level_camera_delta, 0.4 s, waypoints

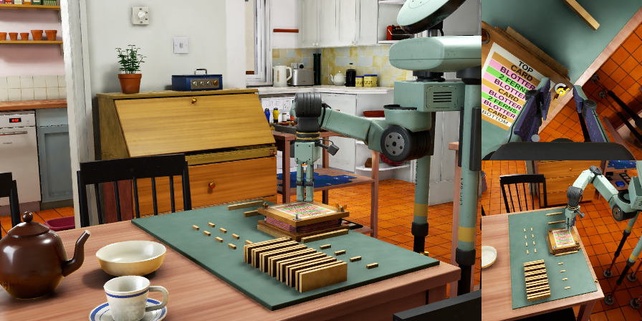R 180 360 1590, 0 100 0, 38 0 92, 38. Base. Camera 1199, 0 16 99, 100 2 0

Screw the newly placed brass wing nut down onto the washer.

R499500500500391500500 B500500500
